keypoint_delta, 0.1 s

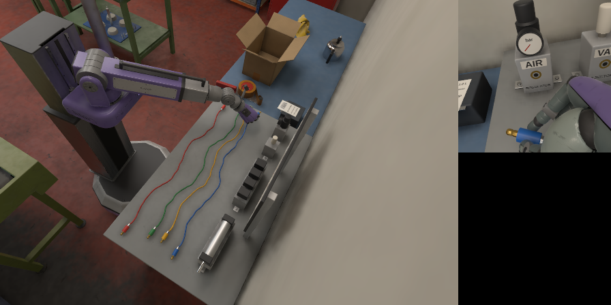R 252 1062 878, 45 72 54, 63 17 -76, 0, tips 15 36 122, 16 61 122, 7 31 73, -8 28 67, -17 31 58. Base. Camera 1126, 8 86 51, 100 -10 0

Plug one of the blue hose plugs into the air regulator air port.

R497496500518494492513496489t502521491i503479493m500500499r500500498l500501499 B500500500
